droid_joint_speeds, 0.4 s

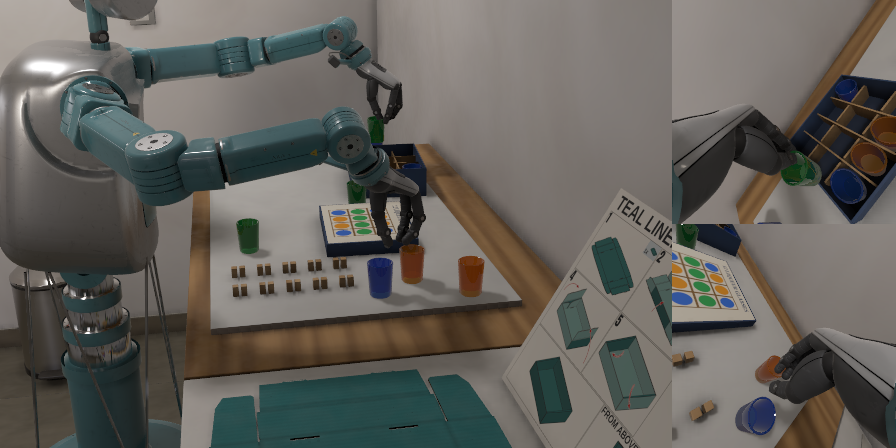R joints 80 70 -60 72 97 -65 -27, 564 -491 100, 0 1 -100, 91 41 0, 13, tips 15 33 124, 21 61 126, 4 61 125. L joints 96 24 -71 59 71 -68 12, 698 169 145, -1 1 -100, -94 35 1, 0, tips 16 -40 124, 21 -51 126, 5 -52 125. Torso joints 268. Base. Camera 252 -1788 613, 15 93 -34, 98 -17 -3

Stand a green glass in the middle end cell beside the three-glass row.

[0.00, 0.00, 0.00, -0.01, 0.01, 0.00, -0.01, 0.86, 0.000, 0.000, 0.000, 0.000, 0.000, 0.000, 0.000, 0.000, 0.000, 0.00, -0.01, 0.00, 0.00, 0.00, 0.00, 0.01, 1.00, 0.000, 0.000, 0.000, 0.000, 0.000, 0.000, 0.000, 0.000, 0.000, 0.000, 0.000, 0.003, -0.079]
